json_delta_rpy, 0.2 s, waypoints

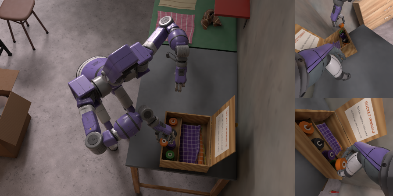R 546 13 953, 35 -30 -89, 64 77 0, 41, tips 15 18 124, 24 74 125, 6 75 126, -10 43 56. L 317 302 950, 0 0 -100, -79 61 0, 49, tips 15 -14 124, 24 -79 126, 6 -79 125, -10 -40 66. Base. Camera 1015 -444 2583, -39 29 -87, 61 79 -1

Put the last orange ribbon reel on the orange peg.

{"right": {"position": {"x": -1.1, "y": 3.1, "z": 0.0}, "rotation": {"roll": 0.0, "pitch": 0.0, "yaw": -0.2}, "grip": 0.28, "thumb": {"thumb_x": 0.7, "thumb_y": 14.4, "thumb_z": -2.9}, "index": {"index_x": -0.9, "index_y": -7.4, "index_z": -0.7}, "middle": {"middle_x": 0.0, "middle_y": -6.1, "middle_z": -1.4}, "ring": {"ring_x": 0.0, "ring_y": -0.4, "ring_z": 0.0}}, "left": {"position": {"x": 13.0, "y": 9.4, "z": -1.5}, "rotation": {"roll": 0.6, "pitch": -0.4, "yaw": -1.3}, "grip": 0.60, "thumb": {"thumb_x": 0.0, "thumb_y": 4.0, "thumb_z": 0.0}, "index": {"index_x": 0.0, "index_y": -3.9, "index_z": 0.0}, "middle": {"middle_x": 0.0, "middle_y": -3.9, "middle_z": 0.0}, "ring": {"ring_x": 0.0, "ring_y": 0.0, "ring_z": 0.1}}, "base": {"forward": 0.0, "left": 0.3, "turn_left": 0.0}}
